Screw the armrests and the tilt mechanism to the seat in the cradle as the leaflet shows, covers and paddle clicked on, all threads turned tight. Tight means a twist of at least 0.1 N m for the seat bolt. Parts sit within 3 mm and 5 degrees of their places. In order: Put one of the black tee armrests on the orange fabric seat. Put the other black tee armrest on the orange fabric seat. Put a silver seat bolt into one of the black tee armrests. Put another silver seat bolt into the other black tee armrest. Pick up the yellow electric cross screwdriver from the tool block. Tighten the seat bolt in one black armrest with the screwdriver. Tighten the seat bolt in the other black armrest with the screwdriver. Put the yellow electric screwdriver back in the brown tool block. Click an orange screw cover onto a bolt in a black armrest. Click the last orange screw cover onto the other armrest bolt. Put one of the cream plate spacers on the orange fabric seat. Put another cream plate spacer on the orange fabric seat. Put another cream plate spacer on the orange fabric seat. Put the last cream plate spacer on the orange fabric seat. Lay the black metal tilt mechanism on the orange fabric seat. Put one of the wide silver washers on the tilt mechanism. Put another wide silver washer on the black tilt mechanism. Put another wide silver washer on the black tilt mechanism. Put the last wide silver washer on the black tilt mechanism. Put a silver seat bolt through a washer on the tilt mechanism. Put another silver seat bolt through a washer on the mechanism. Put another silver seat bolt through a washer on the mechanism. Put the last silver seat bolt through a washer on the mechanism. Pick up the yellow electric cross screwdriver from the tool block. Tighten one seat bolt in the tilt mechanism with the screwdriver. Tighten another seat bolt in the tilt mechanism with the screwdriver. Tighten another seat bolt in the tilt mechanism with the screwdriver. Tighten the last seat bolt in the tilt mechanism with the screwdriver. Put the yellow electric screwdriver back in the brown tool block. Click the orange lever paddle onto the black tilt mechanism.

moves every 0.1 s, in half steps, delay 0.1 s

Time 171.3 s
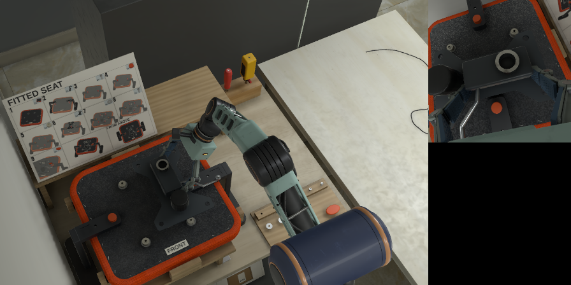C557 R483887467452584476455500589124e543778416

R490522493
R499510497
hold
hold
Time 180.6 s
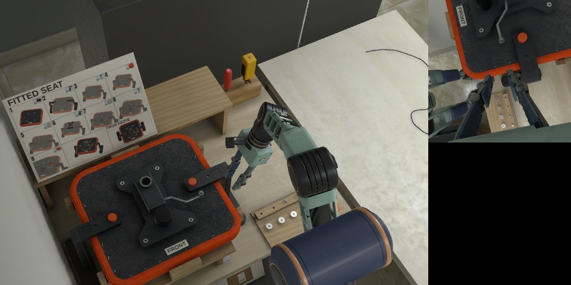C557 R533881459470594485454500589034e564763401

R583576493505500485500
R573584495505500485500
R562592494507500486500
R554598494509498486500
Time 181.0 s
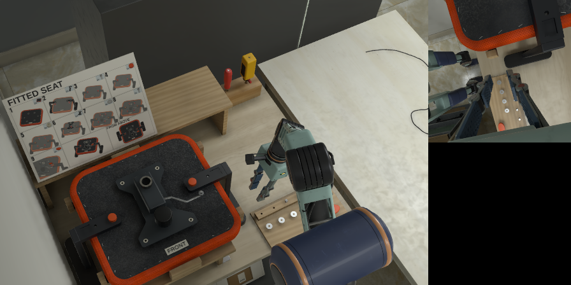C557 R551897458480597489454501589034e561765406

R544602496507500486500
R535606496507500486500
R523608498509500486500
R519608498509500486500
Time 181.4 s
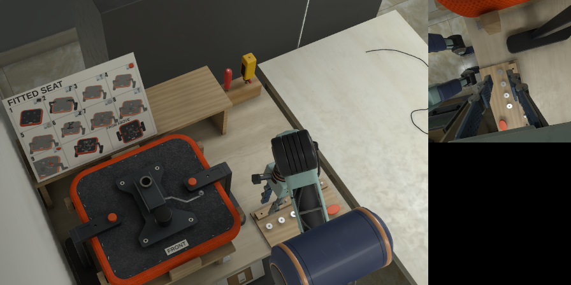C557 R561919457490599494453501589034e556774420

R512600497508500488500
R505586498506500492500
R502562501504500495500
R499538502504500497500
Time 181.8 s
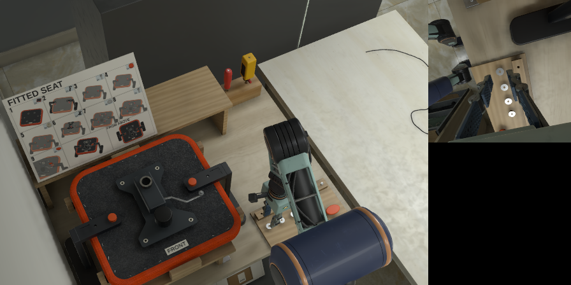C557 R564942457499600498453501588034e555787436

R499518502
hold
hold
R498498499
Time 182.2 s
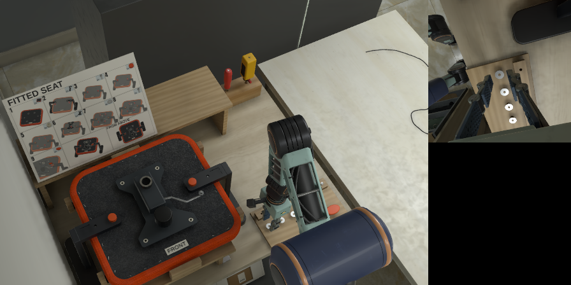C557 R564947457500600500453500588034e558791441

hold
hold
R504514500
R506526501
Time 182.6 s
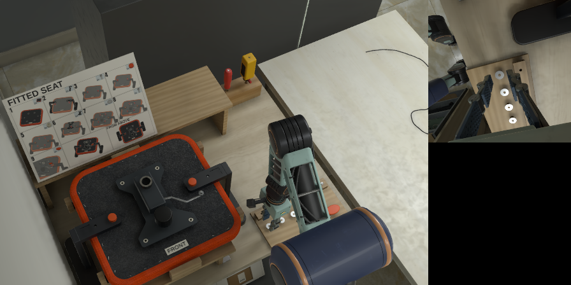C557 R564947457500600500453500588034e558791441

R504528500
R501522498
R500514500
R502508501
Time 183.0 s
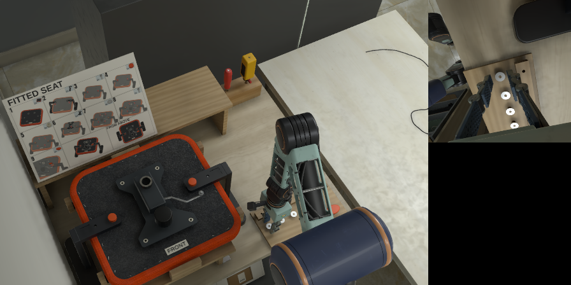C557 R565952456500600500453500588034e564795447

R501504503
hold
R498500499
hold
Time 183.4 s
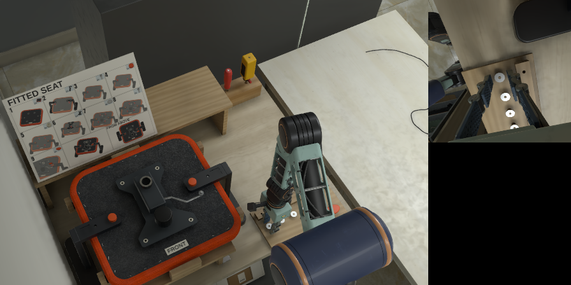C557 R565953457500600500453500588034e566796448

R500500500500500500478
hold
hold
hold
